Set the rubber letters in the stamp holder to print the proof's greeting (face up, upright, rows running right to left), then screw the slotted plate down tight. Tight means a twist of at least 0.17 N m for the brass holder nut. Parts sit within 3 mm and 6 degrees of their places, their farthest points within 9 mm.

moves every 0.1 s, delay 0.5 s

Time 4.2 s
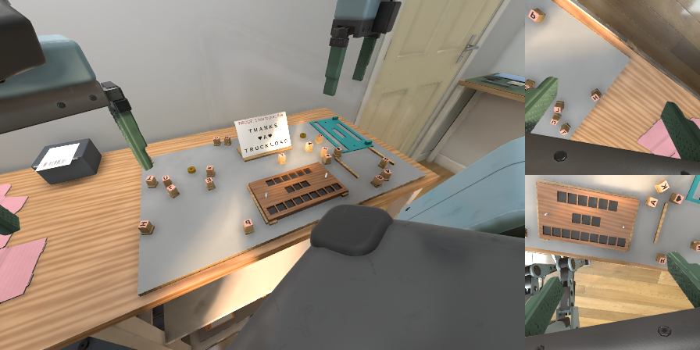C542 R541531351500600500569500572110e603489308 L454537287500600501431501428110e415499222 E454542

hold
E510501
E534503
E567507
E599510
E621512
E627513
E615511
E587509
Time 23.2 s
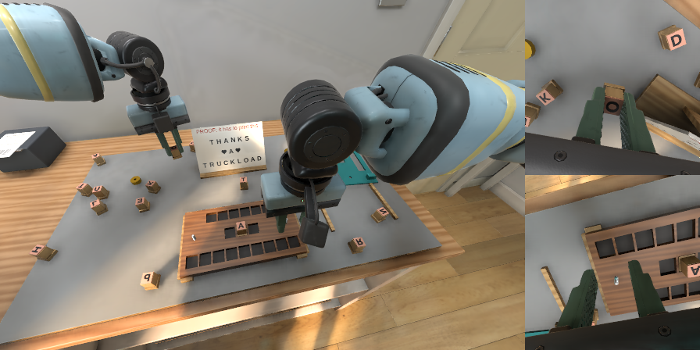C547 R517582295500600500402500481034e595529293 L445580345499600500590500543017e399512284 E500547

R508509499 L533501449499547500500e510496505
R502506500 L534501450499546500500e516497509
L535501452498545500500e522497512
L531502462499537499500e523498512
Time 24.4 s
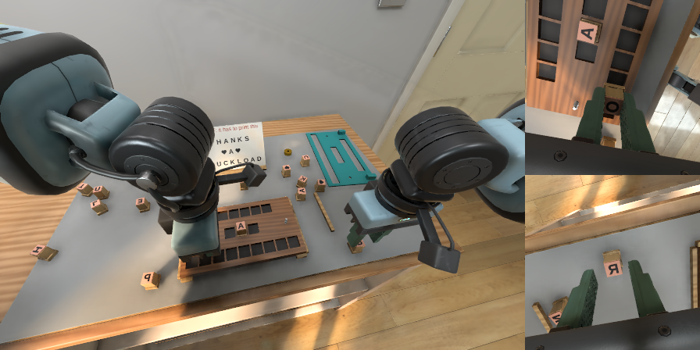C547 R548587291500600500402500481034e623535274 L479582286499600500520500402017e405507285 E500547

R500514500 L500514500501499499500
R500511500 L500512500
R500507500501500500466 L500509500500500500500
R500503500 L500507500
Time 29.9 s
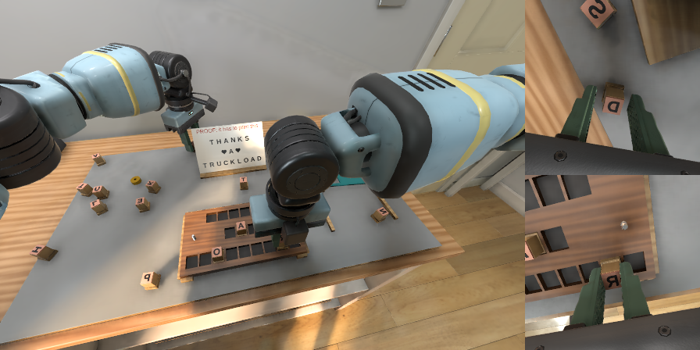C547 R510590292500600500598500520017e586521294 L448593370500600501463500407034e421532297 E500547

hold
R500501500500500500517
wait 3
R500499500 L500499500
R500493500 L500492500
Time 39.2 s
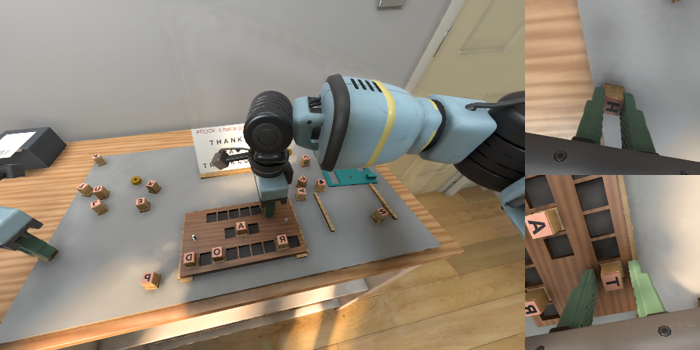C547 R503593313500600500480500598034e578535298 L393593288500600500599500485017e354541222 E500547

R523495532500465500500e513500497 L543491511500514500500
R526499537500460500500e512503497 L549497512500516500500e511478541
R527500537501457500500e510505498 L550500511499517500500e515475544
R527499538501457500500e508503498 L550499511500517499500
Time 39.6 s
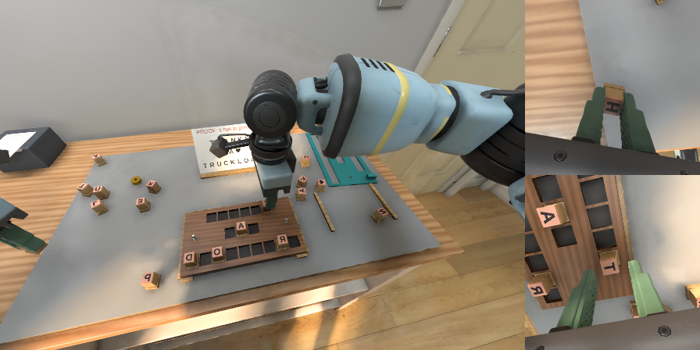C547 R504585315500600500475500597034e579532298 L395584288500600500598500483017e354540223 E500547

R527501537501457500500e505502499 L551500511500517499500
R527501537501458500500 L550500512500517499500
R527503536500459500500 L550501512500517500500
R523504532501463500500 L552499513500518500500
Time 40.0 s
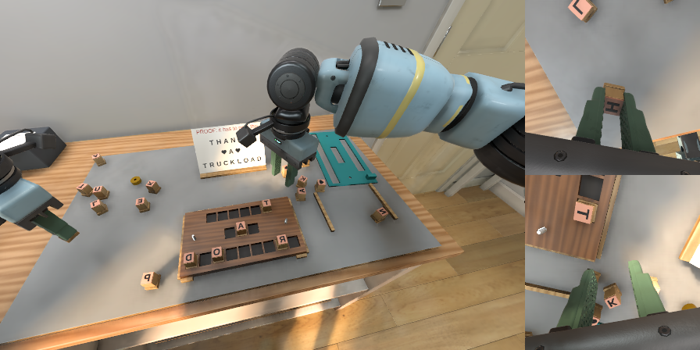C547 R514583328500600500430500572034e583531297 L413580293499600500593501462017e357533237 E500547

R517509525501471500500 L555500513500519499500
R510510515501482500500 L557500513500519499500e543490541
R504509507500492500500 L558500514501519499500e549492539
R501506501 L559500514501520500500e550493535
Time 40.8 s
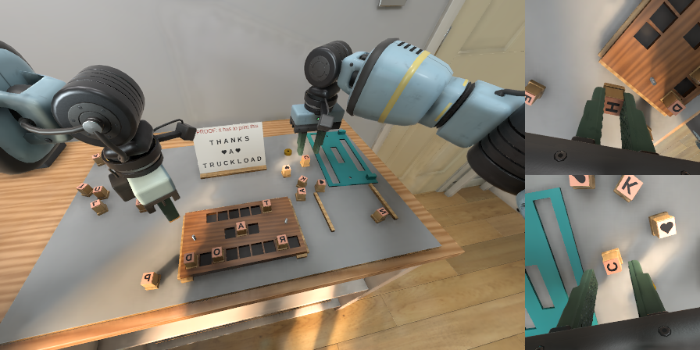C547 R532586353500600500402500482034e584536297 L459580303500600500560500420017e384519276 E500547

L535505509501512500500
L520505505500507500500
L508504502
L501503501
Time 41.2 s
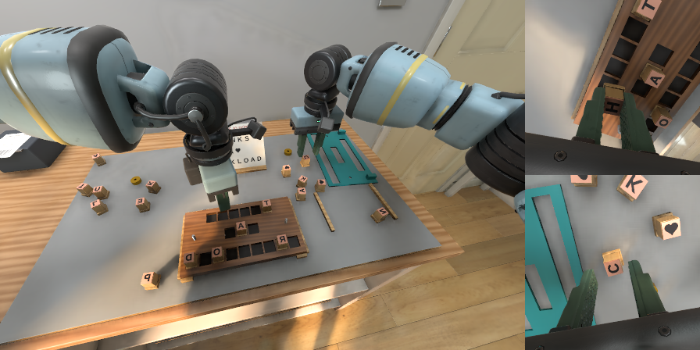C547 R532587353500600500402500481034e584536297 L484580309500600500534500406017e406517290 E500547

hold
hold
hold
hold
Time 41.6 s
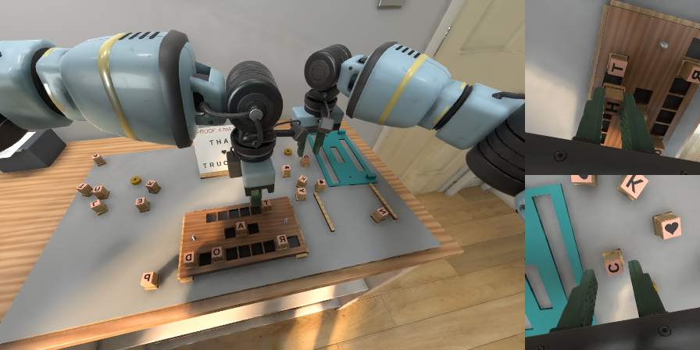C547 R532587353500600500402500481034e584536297 L497582312499600500520500402017e422519295 E500547

hold
L499499500
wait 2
R500501500 L500501500
R500505500500498500500 L500506500
R499510501500496500500 L500511499
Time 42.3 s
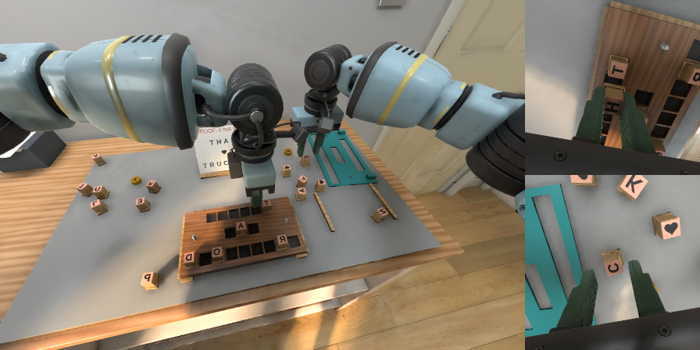C547 R532587353500600500402500481034e585536297 L497582312500600500520500402017e422520295 E500547

R499513501500496500500 L500514499
R499514501500497500500 L500514500
R500511500 L500512500
R500507500500500500466 L500509500
R500503500 L500507500
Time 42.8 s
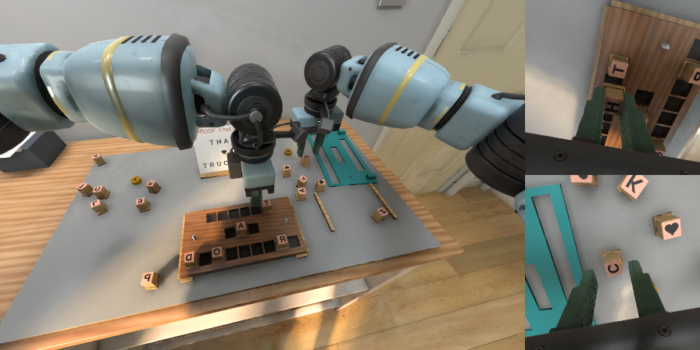C547 R532588353500600500402500480034e585537297 L497583312500600500520500402017e422520296 E500547

R500501500 L500507500
hold
hold
hold
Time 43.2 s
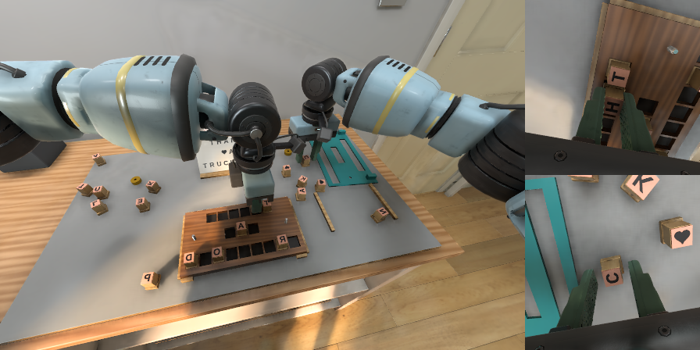C547 R532593354500600500403500475034e584540297 L497589312500600500520500402017e422523296 E500547

hold
L500501500500500500517
hold
hold
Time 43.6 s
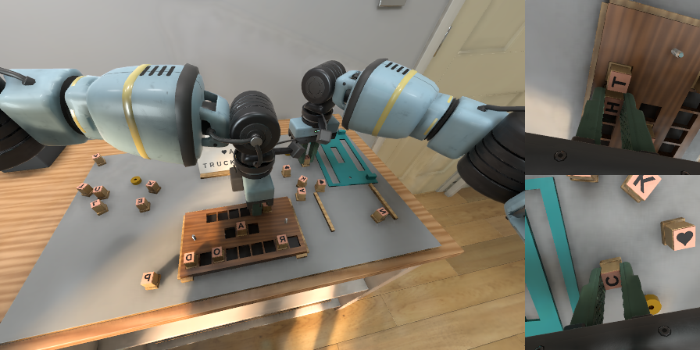C547 R532594354500600500403500476017e584540297 L497591312500600500520500402017e422525297 E500547

hold
R500496500 L500496500
R500488500e500490500 L500490500
R499478498500501500500 L498483500e497489497
R498471495500503500500 L494478500e494484495
R492473485500511500500 L484479502e484489494
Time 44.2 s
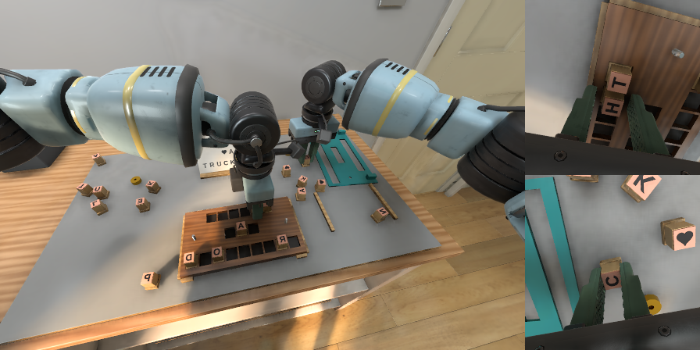C547 R532594354500600500403500476017e584540297 L497591312500600500520500402034e422525297 E500547

R484483470499521500500 L468488504500499500500e470495491
R478491459499529500500 L455495507
R476497453499534500500 L448499507500499500500
R474499451499536500500 L447499507500498500500
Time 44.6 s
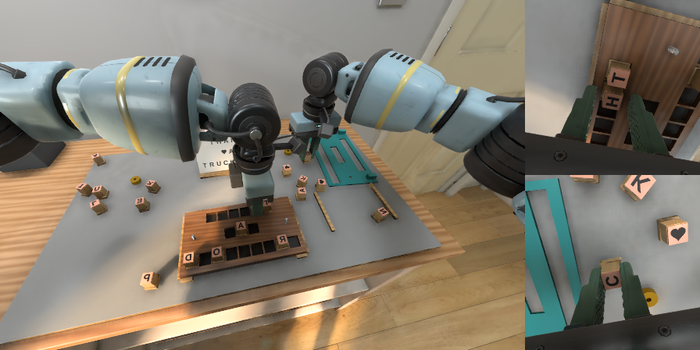C547 R532589353500600500403500476017e584536297 L497587312500600500520500402034e422522296 E500547

R473501450499537500500 L446500507500498500500
R473500448499538500500e495493501 L444500508500498500500e458504476
R473500448499538500500e491491502 L444500507e461503474
R472500448499538500500e486492503 L444500507500499500500e464505473
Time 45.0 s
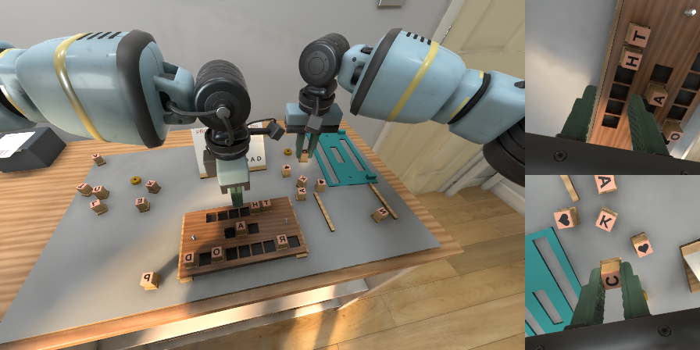C547 R526581342500600500400500504017e587532296 L484581314500600500521500402034e411519292 E500547

R472501449499537500500e481493504 L444501507500498500500e467509473
R473501449499537500500e478491504 L442500508e470508472
R477503456499532500500 L441500508499498500500e473507472
R483505467499525500500 L440500508e476506472
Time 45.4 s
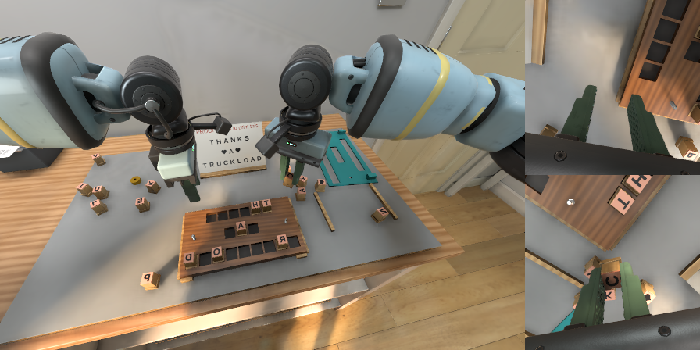C547 R515581321500600500416500555017e587531296 L461581317500600500523500403034e391522283 E500547

R490505482500515500500 L440501509500498501500
R496505492500506500500 L441502509500498501500
R499502499 L452504507
L465509504500499500500
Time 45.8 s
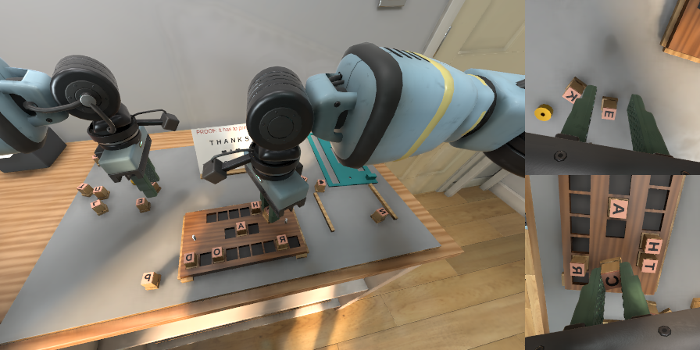C547 R503581299500600500457500590017e580527297 L437582320501600501525500403034e377525271 E500547

L480510503
L492509501
L499505500
hold
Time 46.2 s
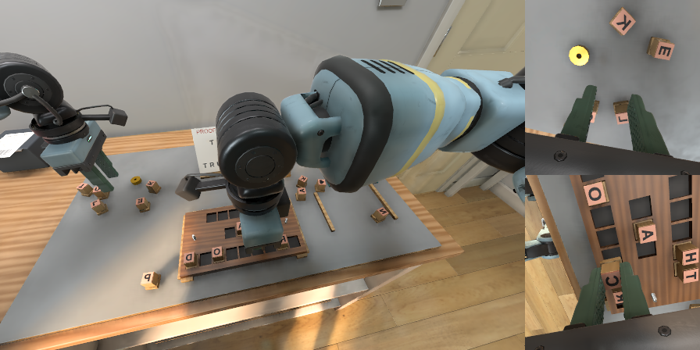C547 R498583289500600500480500598017e575526298 L411582324500600500528500404034e367528260 E500547

hold
hold
hold
L501500501
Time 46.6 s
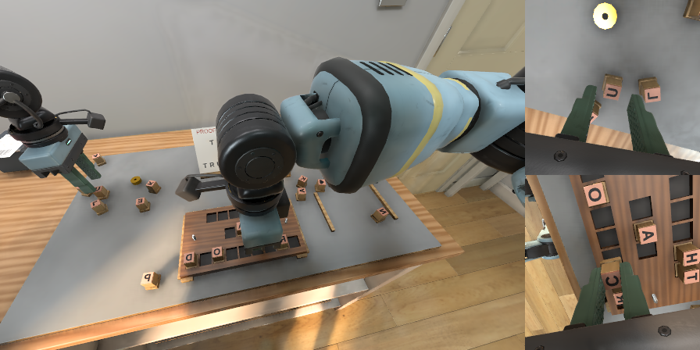C547 R498583289500600500480500598017e575526298 L400585325501600500529500404034e365531256 E500547

hold
L501501500
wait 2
R500506500 L499505500500499500500
R500512500 L498510500
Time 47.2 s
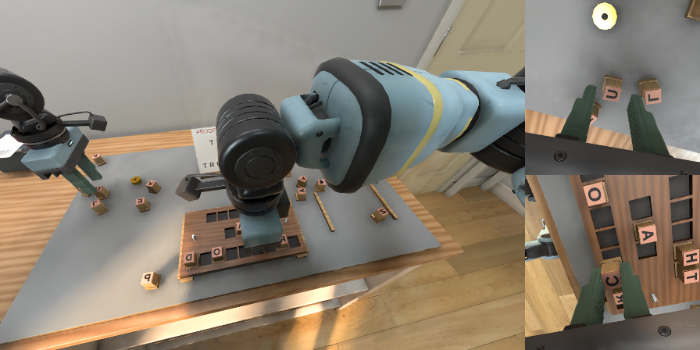C547 R498583290500600500480500598017e575526298 L401586325500600500529500404034e365531256 E500547

R500514500 L498513500
R500513500 L499513500
R500512500 L500511499
R500510500 L500507500500500500466
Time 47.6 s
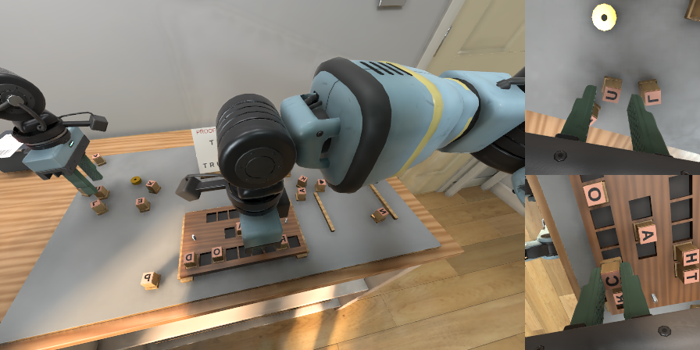C547 R498583290500600500480500598017e575526298 L401586325500600500529500404034e365531256 E500547

R500507500 L500503500
R500507500
hold
hold
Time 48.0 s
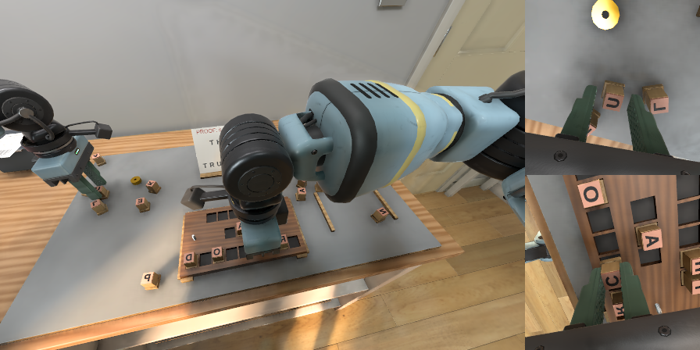C547 R498589290500600500480500598017e575529298 L400592325500600500530500405034e365533256 E500547

hold
hold
hold
R500501500500500500517
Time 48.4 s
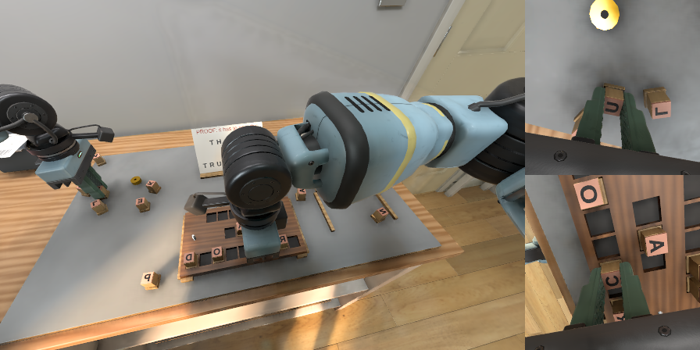C547 R498592290500600500480500598017e574531299 L400593325500600500530500405018e365533256 E500547

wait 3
R500496500 L500496500
R500489500 L500488500
R502483501500499500500 L502479500e501490499
R504478504500497500500 L505472499
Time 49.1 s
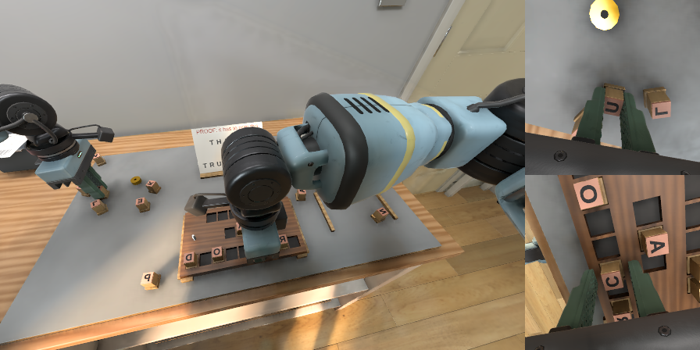C547 R498593290500600500480500598034e574532299 L400593325500600500530500405017e365533256 E500547

R512480512500489500500 L516474495
R523487523500478500500e524497495 L531482490500501500500
R533495533500469500500e533502493 L544491486
R538499539500464500500e536505491 L552496484500501500500
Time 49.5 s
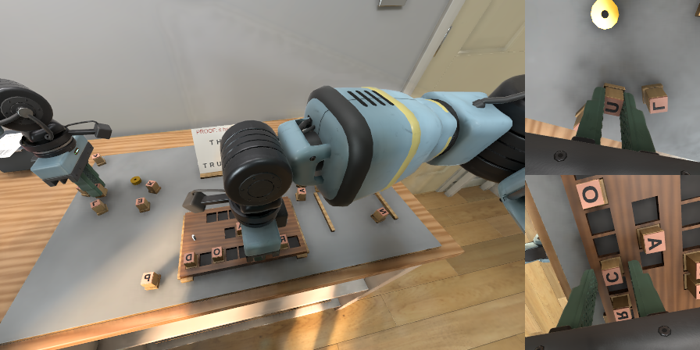C547 R498589290500600500480500598034e574531298 L400590325500600500530500405017e365533256 E500547

R541501541500462500500 L555500482500502500500
R541500542501461500500 L555500482500502500500
R541501542501460500500 L555501481499502500500
R540501541500461500500 L555500482
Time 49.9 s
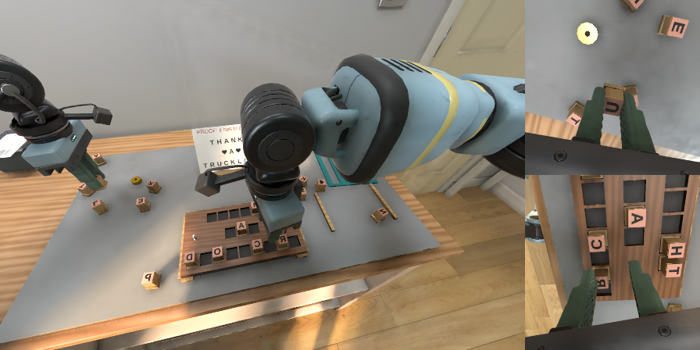C547 R505583297500600500458500591034e581528297 L410581322500600500529500404017e366529257 E500547

R537503537500464500500 L556500482500501500500e528489527
R529507529501471500500e512504494 L557500482500502500500e533487528
R519509520501480500500 L558500481500502500500e538489529
R509508510501490500500 L558499481500502499500e542490528
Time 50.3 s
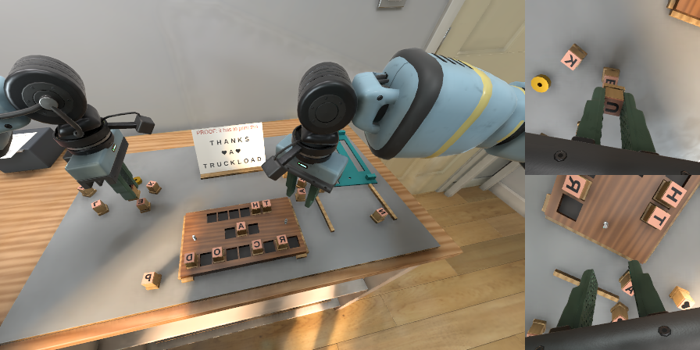C547 R522583314500600500416500555034e595532293 L433581314500600500527501404017e371526265 E500547

R503508503 L558500481500502499500e546490526
L558500482
L558500481500502500500
L557500482
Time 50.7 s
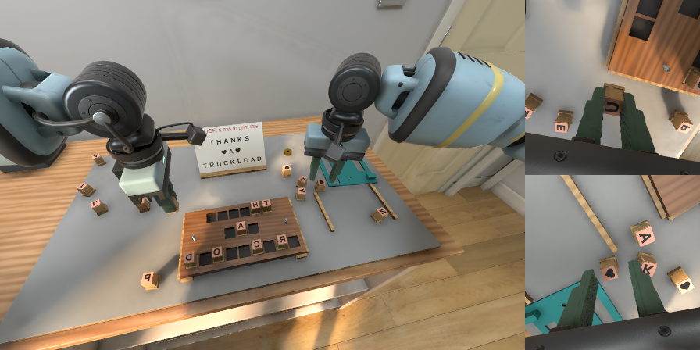C547 R536585328499600499401499511034e603535290 L457580306499600500524500403017e384521277 E500547

R500500500 L552502483e551496513
L540504487500501499500e539498508
L527505491e525498504
L513505496e513501502
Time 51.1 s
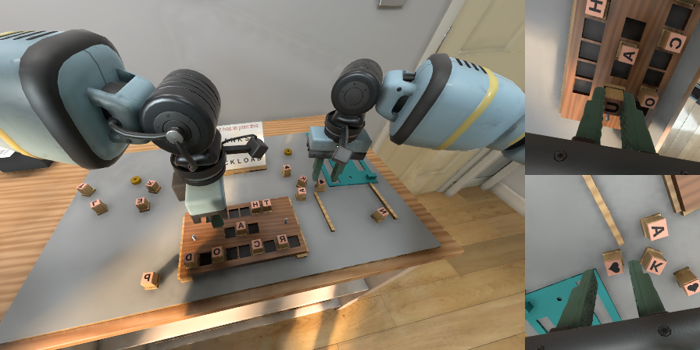C547 R538587330500600500400500505034e604536289 L483580298500600500522500403017e404517288 E500547

hold
L500501500
hold
hold
